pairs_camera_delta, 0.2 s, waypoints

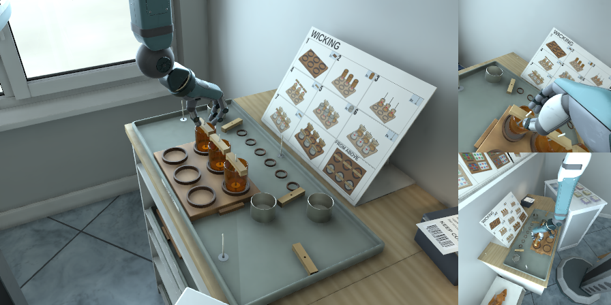R -58 -81 993, -4 71 71, 91 -27 32, 22, tips 15 28 124, 20 64 126, 4 65 125. Camera 627, 0 -81 -58

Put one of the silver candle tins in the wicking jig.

position x=+2 y=-2 z=-1 grip=+1 thumb thumb_x=+1 thumb_y=+0 thumb_z=+0 index index_x=+0 index_y=+0 index_z=+0 middle middle_x=+0 middle_y=+0 middle_z=+0
